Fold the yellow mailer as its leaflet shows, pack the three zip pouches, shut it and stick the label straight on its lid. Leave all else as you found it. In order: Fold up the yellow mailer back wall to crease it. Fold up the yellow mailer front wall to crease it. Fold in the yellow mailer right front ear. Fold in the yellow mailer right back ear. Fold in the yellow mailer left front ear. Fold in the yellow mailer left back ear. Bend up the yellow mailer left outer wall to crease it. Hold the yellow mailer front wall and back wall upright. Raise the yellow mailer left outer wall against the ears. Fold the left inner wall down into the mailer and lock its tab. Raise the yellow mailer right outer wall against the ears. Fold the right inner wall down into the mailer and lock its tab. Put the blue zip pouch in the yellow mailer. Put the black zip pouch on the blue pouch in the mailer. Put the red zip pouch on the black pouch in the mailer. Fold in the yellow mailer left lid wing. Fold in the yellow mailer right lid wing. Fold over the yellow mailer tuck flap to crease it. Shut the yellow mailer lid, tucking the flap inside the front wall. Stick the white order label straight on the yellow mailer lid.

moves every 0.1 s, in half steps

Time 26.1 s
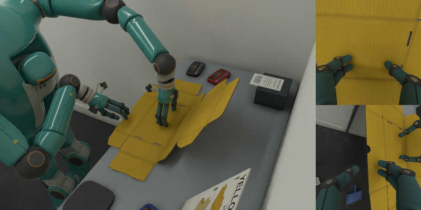C542 R452684444562578509575445462043t500470646i512530646m488529647e403652365 L499685440500600499545501589075t500547645i512454646m488456646e455601495

Lm500494501
hold
R504500501 Li500497501m500493501
R506500499 Lt500504501
Lm500492501
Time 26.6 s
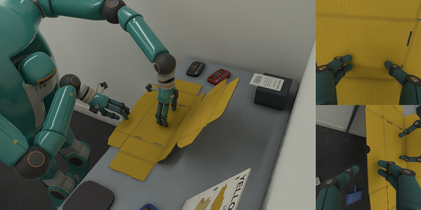C542 R452684444562578510575445462043t500470646i512530646m488529647e403652365 L499685440499600499545502589075t500546645i512454647m488455647e455601495

hold
Lt500505500m500493500
L499520502t500505500
R519504491501500496500
R540508480499498487500t500502500i500499500m500498500e499488477 Lt500505500i500496500
R541502478500500483500t500503499i500498500m500497499
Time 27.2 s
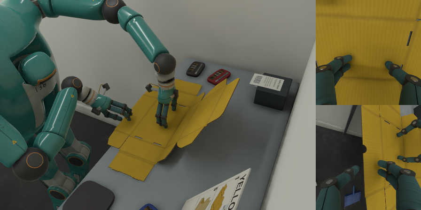C542 R456685442565575510573442462042t500470646i512529646m488529647e403651363 L499685440500600499545501589079t500548645i512455647m488449647e455601495

R528486486500500483500t500501500i500499500m500499500 Lm500498500
R517464490501502481500t500502500m500498500 Lm500499500
R518442489502504477500t500509498i500496499m500495499 Li500495501m500500499
R531436481503506475500t500517496i500491498m500490498e508484486 Lt500501500i500498500m500499500
R546442474504508474500t500521494i500489497m500488497e509480481 Lt500496500i500502500m500503500
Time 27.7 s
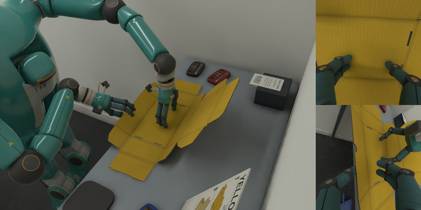C542 R461675438578562509560431460037t500470645i512525646m488524646e403649360 L499685440500600499545501589079t500548645i512454647m488449646e455601495

R558458468506510475500t500517495i500492498m500492498e500486480 Lt500491500i500506500m500506500
R566476464508512476500t500497501i500505502m500506502e493492480 Lm500507500
R568500461510512480500t500493502e487500483
R567520462509510484500t500491503m500509502e487506488 Lt500495500i500504500
R547526473508508493500t500493502i500503501e491508496 Lt500498500i500502500m500503500
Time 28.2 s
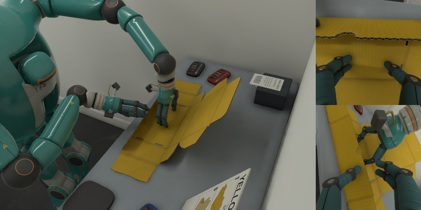C542 R477670429589545505542424450034t500474645i512525646m488524647e401647355 L499685440500600499545501589075t500546645i512455646m488453646e455601495

R525514486504506501500t500494501i500502500m500503500e497502500 Lt500499500m500502500
R497500490500502510500t500494501i500502500m500503500e504494495 Li500500501m500501501
R474494488497500518500t500494501i500502500e507486488 Lt500500501
R459492485494498525500t500492501i500504500m500504500e507482483
R456488485493496527500t500495500i500503500m500502500e508478486
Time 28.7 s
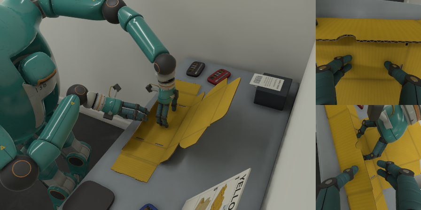C542 R474670427583555505549429449045t500466646i512528647m488528647e402645353 L499685440500600499545501589075t500546645i512455646m488453646e455601495

R459498482493496527500t500494500i500505500m500504500e505480484 Lt500501500i500499500m500499500
R464508478494498525500e500484483
R466514475493498522500t500495499i500505500m500505500e496488482
R468512476495498521500t500499499e493488482
R476510485497498515500t500502499
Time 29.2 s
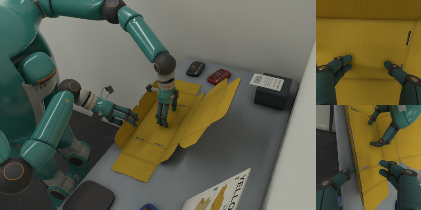C542 R463672421569572503565439455057t500459646i512534647m488534647e401641348 L499685440500600499545501589075t500546645i512455646m488453646e455601495

Rt500504500
R498504499
hold
Rt500501500
hold
R495502489501500506500t500501500i500499500m500499500
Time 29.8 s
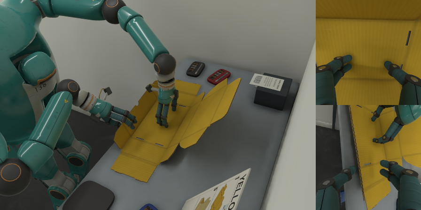C542 R462672420567574503567441455055t500463645i512535647m488535647e400641347 L499685440500600499545501589075t500546645i512455646m488453646e455601495

R479506455500498520500t500505499i500496499m500496499
R465512420500496534500t500501500i500499500m500499500
R470516406501496543500t500506499i500495499m500495499e465444430
R488518425503496544500t500500501i500500501m500500501e485446452
R522518477504498535500
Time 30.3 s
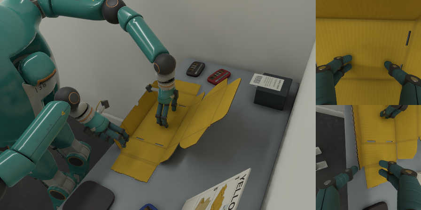C542 R455676402543590506583463457047t500468645i512531646m488531646e394630334 L499685440500600499545501589075t500546645i512455646m488453646e455601495

R551514515504500525500
R576494511501504516500m500501500
R586478501502508511500
R583474519504510505500
R570478546505512504500t500502499
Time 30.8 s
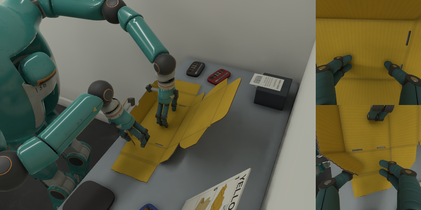C542 R473674405529595507585477453051t500465646i512533647m488533647e408627344 L499685440500600499545501589075t500546645i512455646m488453646e455601495

R548486570506514502500
R521498583508516499500
R490516585511520498500
R475526571511520498500e504528535
R480520540
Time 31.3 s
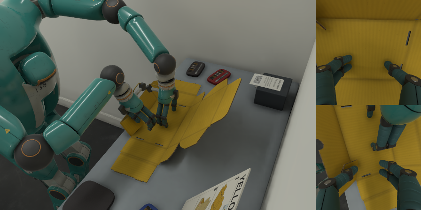C542 R476675425530595510577482439049t500467645i512533647m488533647e416632358 L499685440500600499545501589075t500546645i512455646m488453646e455601495

R498498503502500497500
R516464467500490497500
R524436443498484499500t500499500
R521424434498478499500
R514434431500478500500t500497501i500502500m500502500
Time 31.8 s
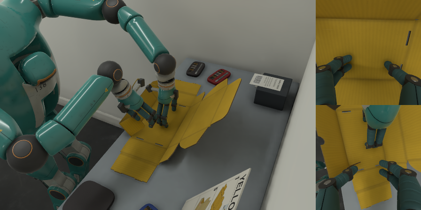C542 R479664417531594513582480446049t500467645i512533647m488533647e415625352 L499685440500600499545501589075t500546645i512455646m488453646e455601495

R511462421506482502500
R509494413510486503500t500496500i500503499m500503500
R511524407513490502500
R514542409513494502500t500497500i500503500m500503500
R518554414512498504500i500502500
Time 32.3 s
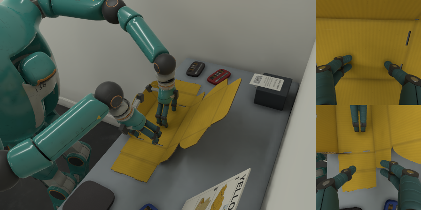C542 R481663394527593525588486455056t500462645i512536646m488536647e404623338 L499685440500600499545501589075t500546645i512455646m488453646e455601495

R521558424511498505500t500502500i500499500m500499500
R526558440509500504500t500506499i500495499m500495499
R531556461509500504500t500504500i500496500m500496500
R534552490506500505500t500504500i500497500m500497500
R530546517505500504500t500501500i500500501
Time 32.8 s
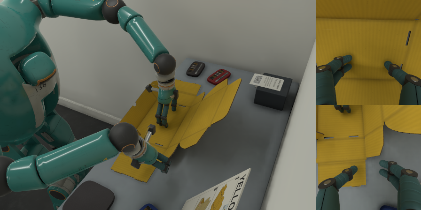C542 R488678381523591534589494455050t500466645i512533646m488533646e403628340 L499685440500600499545501589075t500546645i512455646m488453646e455601495

R507528542503500500500i500500501
R480506555501498496500e490510497
R460482558500496493500t500499500i500499500
R458466561499496492500
R479466573499496494500i500498499
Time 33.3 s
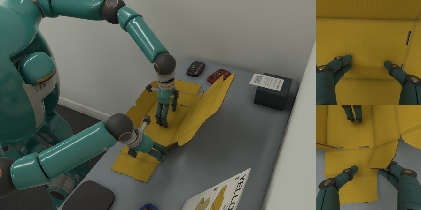C542 R483677395526590535590491457050t500467645i512534647m488533646e401631340 L499685440500600499545501589075t500546645i512455646m488453646e455601495

R508474580499498494500
R537488579499498494500i500498499
R556506569501498496500
R567530551501500496500
R562540533498502496500
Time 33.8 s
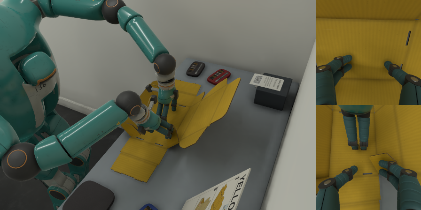C542 R492676413530589535590487458049t500466645i512531646m488533646e412632353 L499685440500600499545501589075t500546645i512455646m488453646e455601495

R538528516
R509502501
R481470489i500501500
R465446480500498500500m500502500
R459438475
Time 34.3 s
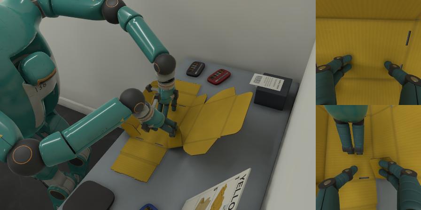C542 R493673413531589534589485458049t500466645i512532646m488532646e413630353 L499685440500600499545501589075t500546645i512455646m488453646e455601495

R459438475500500503500i500501501m500501500
R461440472e483470455
R471446472
R484470481
hold
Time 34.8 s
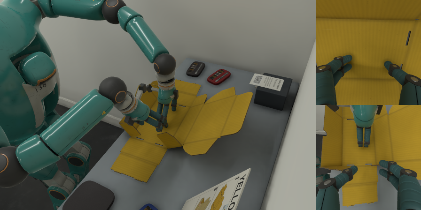C542 R484659407530589534590486458050t500466645i512533647m488533646e408624342 L499685440500600499545501589075t500546645i512455646m488453646e455601495

hold
hold
hold
R470508535495498489500i500499500
R438514568489498477500t500506499i500495499m500496499
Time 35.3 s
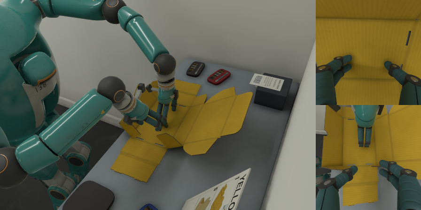C542 R482660409533588533589483459050t500466645i512533647m488533646e407625342 L499685440500600499545501589075t500546645i512455646m488453646e455601495

R421518581487498473500t500503500i500496500m500497500
R424516581487498473500t500505500i500495500m500495500
R426518577488498472500t500504501i500495500m500496501
R431520574490498473500i500495500m500496500
R446524564492498477500t500504500i500495500m500496500
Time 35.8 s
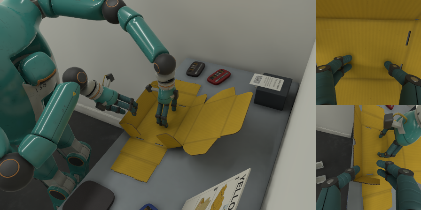C542 R461664430554580524582456463037t500472646i512526647m488528647e405636347 L499685440500600499545501589075t500546645i512455646m488453646e455601495

R464528556494498478500t500505500i500495500m500495500
R495540544494500481500t500505500i500495500
R525554530495500486500t500505500i500495500m500496500
R546562521498500493500t500505500i500496500m500495500e499518522
R553562516500500497500i500497500m500495500e501510518
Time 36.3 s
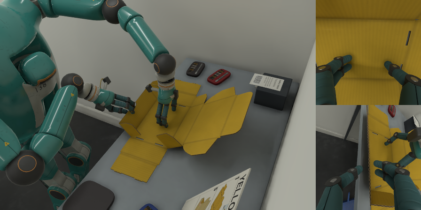C542 R462675441565573521575443466025t500479646i512519647m488522646e405645357 L499685440500600499545501589075t500546645i512455646m488453646e455601495

R536540509t500503499i500498499m500498499
Rt500507497i500494498m500495498
R503502500t500501500i500499500m500498500
Rt500501501i500499501m500498501
Rt500500501i500500501m500501501
Rt500508497i500494498m500495498
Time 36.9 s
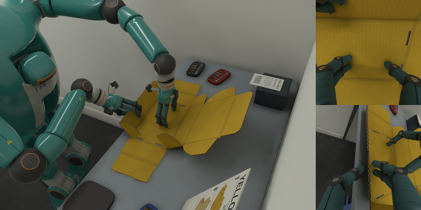C542 R467680442566572521574443466016t500483645i512516647m488517646e405646359 L499685440500600499545501589075t500546645i512455646m488453646e455601495

Rt500502499i500498499m500498499
Rt500500501i500499501m500497501
Rt500499501i500500501m500500501
Rt500498501i500500501m500500501
Rt500504499i500496499m500497499
Rt500501501i500498500m500497500
Rt500503499i500497499m500497499
Rt500499501i500500501m500499501
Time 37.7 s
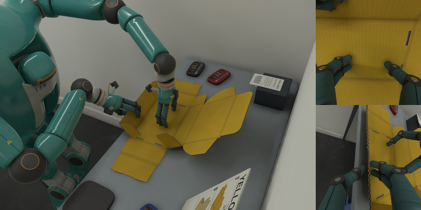C542 R467680442566572521574443466005t500489644i512511646m488511646e405646359 L499685440500600499545501589075t500546645i512455646m488453646e455601495

Rt500504498i500497499m500498499
Rt500501501i500499501m500498501
Rt500503499i500497499m500498499
Rt500507497i500493497m500494498
Rt500512494i500489495m500490496
Rm500491496
Rt500517490i500485493m500486493
Rt500520488i500483491m500484491
Rt500520488i500482491m500483492
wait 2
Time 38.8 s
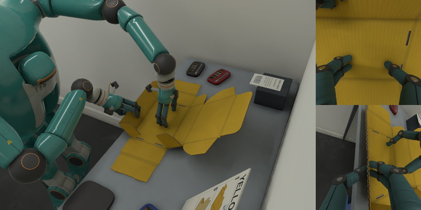C542 R467680442566572521574442465000t500493643i512508645m488508645e405646359 L499685440500600499545501589075t500546645i512455646m488453646e455601495

L492474507
L485428511502500501500e510438534
L483390510t500501500i500499500m500501500e507414538
R498502496500498500500 L479398515500496500500t500499500i500501500m500501500
R496502482500490500500 L481440526496476502500t500496500i500504500m500503500
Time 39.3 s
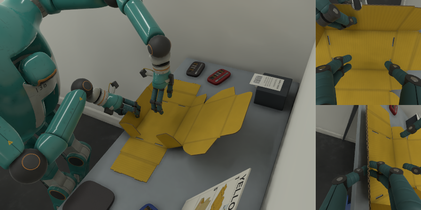C542 R467680442566572521574442466000t500494643i512508645m488508645e405646358 L496669442500600499545501589077t500547645i512454646m488452646e457586503

R490502466500480500500 L482486541493456502500t500497500m500504500
R490502456502474501500 L482508551490446503500t500495500i500504500m500504500
R490500456502476501500 L483510554490444503500t500488499i500509500m500510500e494484572
R494500471500484500500 L482510559490444503500t500498500i500502500m500502500e491484570
L481510560490444503500t500491500i500508500m500508500e487486572
